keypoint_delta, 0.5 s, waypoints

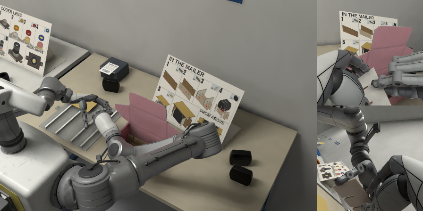R -255 1051 1045, -19 55 81, -46 -78 42, 11, tips 15 31 134, 17 69 135, 7 47 80, -11 43 71. L -265 1068 1062, 48 71 -52, -74 0 -68, 101, tips 9 10 133, 25 -107 136, 6 -106 135, -11 -107 131. Base. Camera 1257, -1 68 73, 100 1 0

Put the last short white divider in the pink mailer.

R500500500495492505505508496t502509500i501491500m500500500r500501499 L500500500511500510489500490t500489503i500505501m500503500r500502500
